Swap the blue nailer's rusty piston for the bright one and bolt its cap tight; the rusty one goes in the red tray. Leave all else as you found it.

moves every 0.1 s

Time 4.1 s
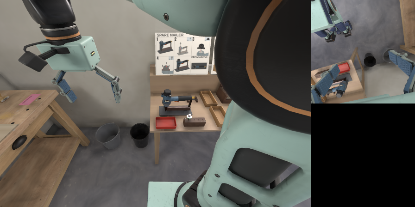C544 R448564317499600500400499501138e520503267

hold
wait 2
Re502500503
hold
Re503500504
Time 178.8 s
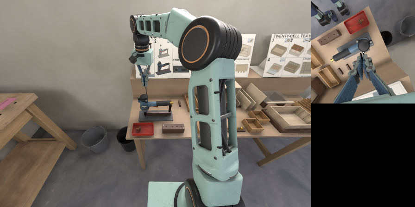C544 R481592386500600500405500530003e524520310

R498501502501559500500
R498501503501559500500
R499501503501557500500
R499501503501558499500
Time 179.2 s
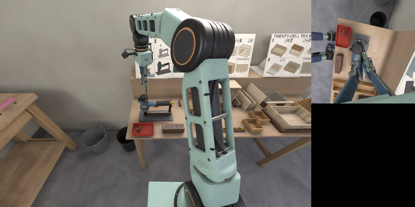C544 R481592387500600500462500593003e520520308

R500501503501558499500
R500501504500558499500
R501500503500554500500
R501496502500531500500e499500500
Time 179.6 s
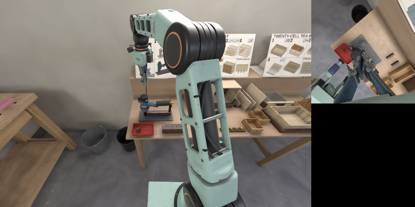C544 R481592389500600499544501590003e515520308

R500493500501502500500e503499500
R500493498501472500500e505499500
R499497497500451500500e508499500
R500500497500443500500
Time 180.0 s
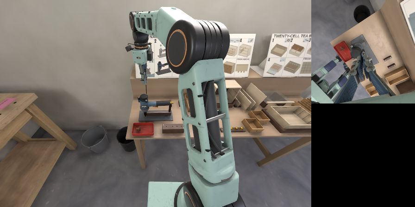C544 R480590388500600500515500599003e518520308

R501501498499440500500
R501500497499441500500
R501500497499440501500
R502500498499441501500
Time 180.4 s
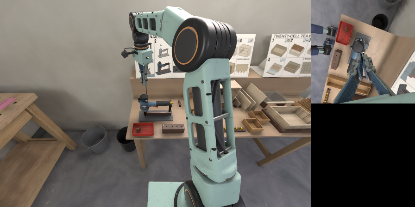C544 R481590387500600500432500574003e521520308

R503500499500440500500
R503501499500441500500
R503500499499440500500
R503500500499441500500e513504506
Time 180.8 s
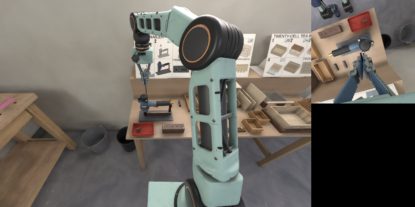C544 R482590386500600500400500493003e525520310

R503500502500441500500
R503500502500440501500
R502500502499441501500
R502501502499440500500
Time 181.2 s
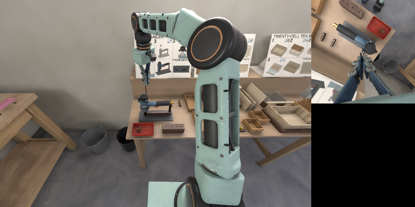C544 R483590387499600500442500418003e530522312

R501501502500440500500
R500500503500440500500
R499500503500441500500e509509511
R499501503500440500500
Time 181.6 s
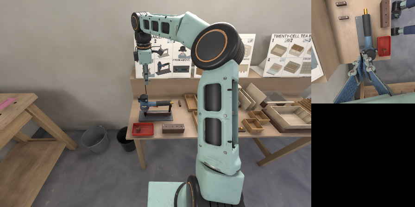C544 R483590388500600500528500404003e534525316

R499500503500440500500
R498499502499440500500
R497500502499441500500
R497502502499445500500
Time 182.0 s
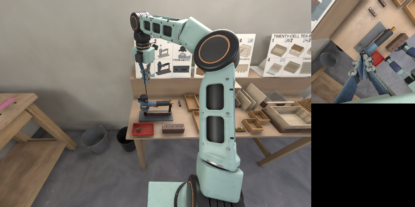C544 R483590389500600500592500462003e536529320

R498502500500451501500e507509509
R498504500500470501500
R500506500
R499504500500499500500
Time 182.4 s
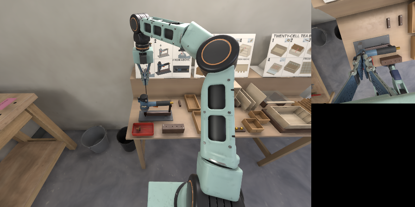C544 R482592389500600500600500507003e538532322

hold
R500501500
R500501500500500500500
R500501500500504500500
R501501500500525500500
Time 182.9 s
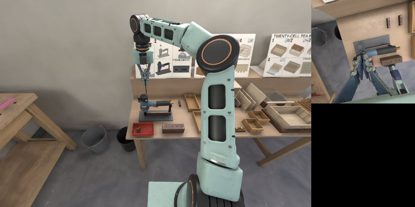C544 R482592389500600500600500507003e539531322

R502501500500547500500
R502501499500557500500
R502501498501559499500
R501501497501560499500e495491491
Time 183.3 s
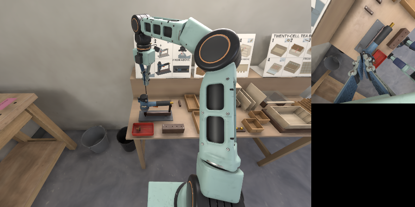C544 R483592389500600500574500433003e536527318

R501501497500559500500
R501501497500560500500
R500501497500559500500
R498501497500559500500
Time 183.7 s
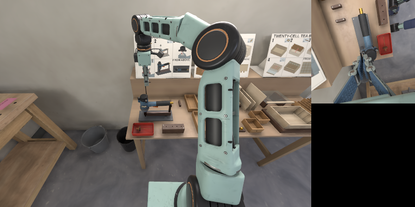C544 R484592388500600500505500400003e533524314

R498501498500559500500
R497501498500559500500
R497501498501560500500
R497501499501560500500
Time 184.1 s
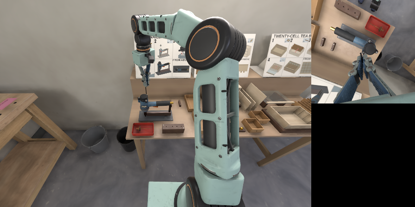C544 R483592387500600500419500441003e528521311

R496501500500559500500e492498497
R496501501500559500500e493499498
R497501501501560500500
R497501501501560500500
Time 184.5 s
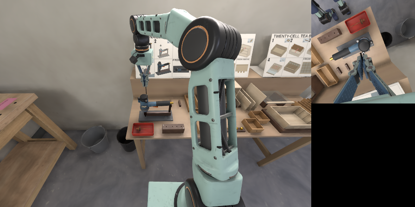C544 R482592386500600499401500516003e524520310

R497501502501560500500
R498501503501560500500
R498501503501560500500
R499501503501560500500
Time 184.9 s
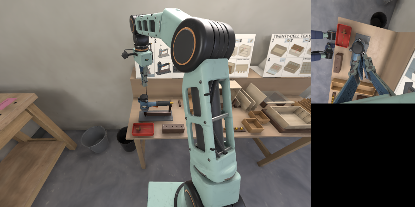C544 R481592387500600500460500592003e519520308

R499501503500560499500
R500501503500560499500
R501500503501554499500
R501497501501531500500
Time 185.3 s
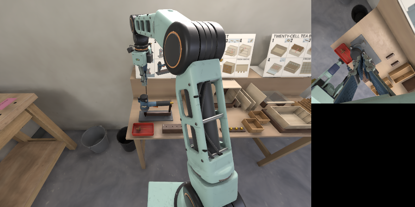C544 R481593388500600500544500590003e515520307

R500493500500502500500e503500501
R500493499500473500500e507500503
R500497498500451500500
R500500497499442500500
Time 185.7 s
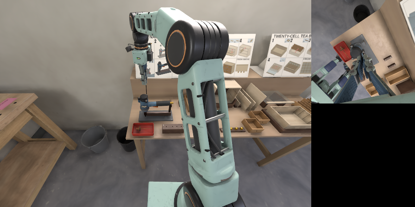C544 R481591388500600500515500599003e517520308

R500500497499440500500
R501500497499441501500
R502500497499441501500
R502500498500440501500
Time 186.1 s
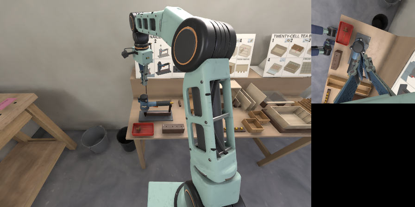C544 R481590387500600500433500574003e521520308

R502500499500440500500
R503500499499440500500e512503505
R503501499499440500500
R504501501499440500500
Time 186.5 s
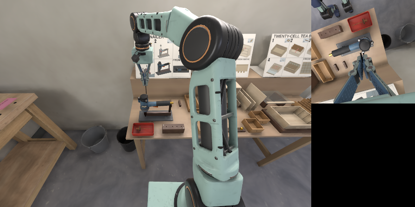C544 R482591386500600500400500493003e526520310

R502500501500440500500
R502500502500441501500
R502500502499440501500
R502500502499440500500e512507509
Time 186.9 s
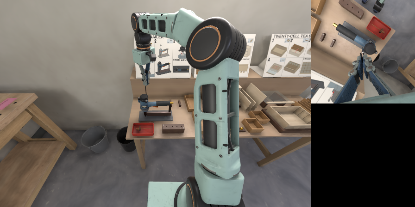C544 R483591387499600500443499418003e530522312

R501500503500440500500
R501500503500441500500
R500500503500441500500
R499501503500440500500
